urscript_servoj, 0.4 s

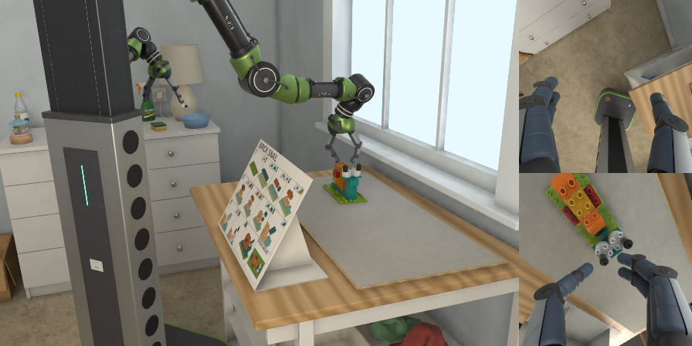R joints 42 22 65 23 -110 45, 462 -520 164, 3 -12 -99, 12 -99 12, 34, tips 0 -26 146, 12 25 147, -12 25 147. L joints 8 -2 122 37 -104 103, 475 220 331, 19 10 -98, 19 -98 -6, 126, tips 0 75 145, 12 -74 147, -12 -74 147. Torso joints 807. Base. Camera -1098 -1011 634, 84 44 -30, 45 -89 -4
servoj([0.7286, 0.3769, 1.1336, 0.4010, -1.9271, 0.7774]) # right
rq_move(185) # right
set_thumb([0.000, -0.026, 0.146]) # right
set_index([0.012, 0.025, 0.147]) # right
set_middle([-0.012, 0.025, 0.147]) # right
servoj([0.1414, -0.0296, 2.1331, 0.6514, -1.8130, 1.7966]) # left
rq_move(0) # left
set_thumb([0.000, 0.075, 0.145]) # left
set_index([0.012, -0.074, 0.147]) # left
set_middle([-0.012, -0.074, 0.147]) # left
set_torso([0.807])
set_base([0.000, 0.000, 0.0000])

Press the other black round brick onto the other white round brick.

servoj([0.8853, 0.3699, 1.1680, 0.4115, -1.9058, 0.7950]) # right
rq_move(153) # right
set_thumb([0.000, -0.034, 0.146]) # right
set_index([0.012, 0.033, 0.147]) # right
set_middle([-0.012, 0.033, 0.147]) # right
servoj([0.1409, -0.0305, 2.1343, 0.6512, -1.8129, 1.7970]) # left
set_base([0.000, 0.000, 0.0001])
